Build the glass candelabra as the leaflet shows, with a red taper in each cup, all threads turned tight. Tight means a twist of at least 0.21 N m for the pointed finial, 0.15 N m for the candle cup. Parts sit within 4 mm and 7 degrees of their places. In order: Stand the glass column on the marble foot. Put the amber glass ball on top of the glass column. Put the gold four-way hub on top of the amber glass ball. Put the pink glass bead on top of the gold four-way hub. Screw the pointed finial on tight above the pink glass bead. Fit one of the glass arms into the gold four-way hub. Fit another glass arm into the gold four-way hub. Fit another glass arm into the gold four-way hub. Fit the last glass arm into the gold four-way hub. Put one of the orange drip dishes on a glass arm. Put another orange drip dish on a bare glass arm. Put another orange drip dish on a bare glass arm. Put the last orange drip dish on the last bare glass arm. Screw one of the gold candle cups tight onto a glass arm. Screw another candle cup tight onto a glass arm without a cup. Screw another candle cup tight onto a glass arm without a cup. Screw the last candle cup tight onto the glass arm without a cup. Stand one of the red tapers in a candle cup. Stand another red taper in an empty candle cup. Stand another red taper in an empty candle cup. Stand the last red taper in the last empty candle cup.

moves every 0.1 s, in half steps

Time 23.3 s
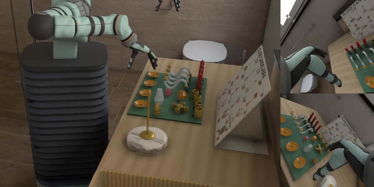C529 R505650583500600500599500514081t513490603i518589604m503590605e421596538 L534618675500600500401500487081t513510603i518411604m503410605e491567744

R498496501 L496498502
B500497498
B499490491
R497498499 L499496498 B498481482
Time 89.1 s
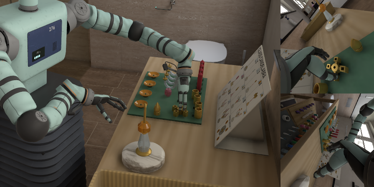C529 R481683545573558464548493587079t513493604i518584606m503586605e425646468 L546691578500600500496500600056t513495604i520426605m505426606e497638653

L497534499
L497528499500500500500
L496520500
L496510500
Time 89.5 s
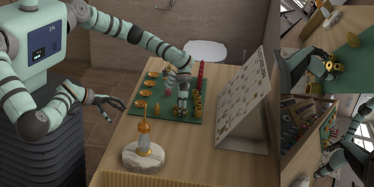C529 R481683545573558464548493587079t513493604i518584606m503586605e425646468 L546697578500600500496500600056t513495604i520426605m505426606e496641652

hold
hold
Lt500496500i500502500m500503499
Lt500494500i500505500m500505499
Lt500494500m500505500
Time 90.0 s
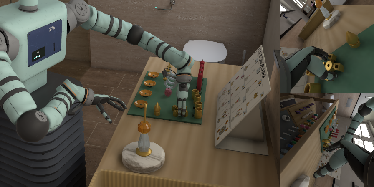C529 R481683545573558464548493587079t513493604i518584606m503586605e425646468 L546697578500600500496500600049t513491604i520429605m505430605e496642651

Lt500495500i500505500m500505500
Lt500495500i500505500m500505500
Li500505500m500505500
Lt500496500i500505500m500505500
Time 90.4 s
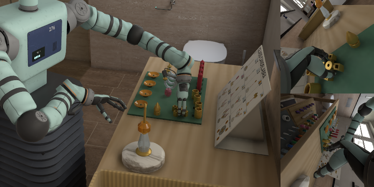C529 R481683545573558464548493587079t513493604i518584606m503586605e425646468 L546697578500600500496500600038t513486604i520435605m505436605e496642651

Lt500496500i500505500m500505500
Lt500496500i500505500m500505500
Lt500496500i500505500m500505500
Lt500501500i500501500m501500500
Lt500492499i499504499m500503499
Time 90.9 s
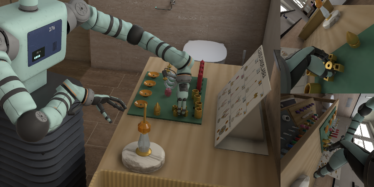C529 R481683545573558464548493587079t513493604i518584606m503586605e425646468 L546697578500600500496500600032t513484604i520439606m506440605e496642651

Lt501482496i499508498m500507497
Lt502475493i499512497m499511496
Lt502478493
Lt501484496i500509498m499509498
Lt501485496
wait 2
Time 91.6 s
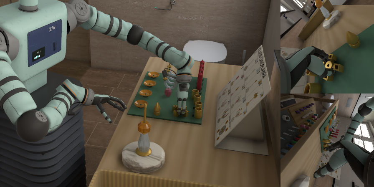C529 R481683545573558464548493587079t513493604i518584606m503586605e425646468 L546697578500600500496500600027t513481604i520441605m506441605e496642651

L497490499
L498484501
L498480501
L497476499
